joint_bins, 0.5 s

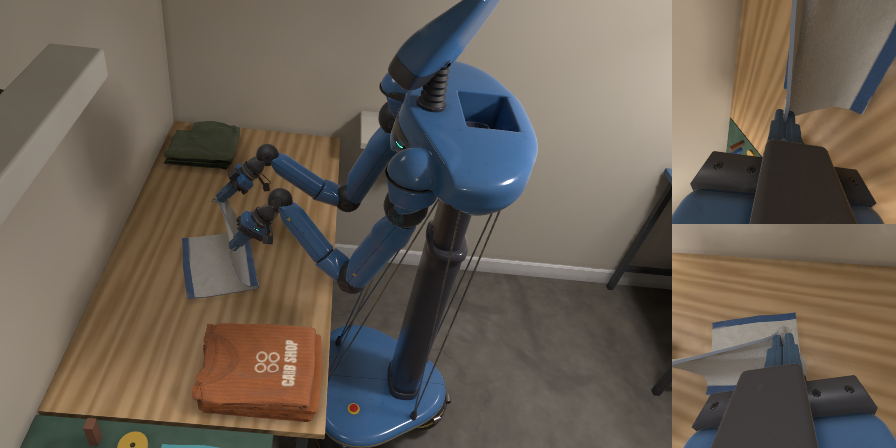R joints 4 12 110 17 -80 -20, 632 -191 205, 67 24 -70, 34 -94 0, 5. L joints -32 12 113 -27 -95 -55, 553 42 205, 62 15 -77, -75 -18 -63, 3. Torso joints 706. Base. Camera 323 1342 1479, -5 -75 -66, -99 -2 10

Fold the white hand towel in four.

117 152 75 117 144 131 18 151 153 77 150 133 128 0 128 128 128 128
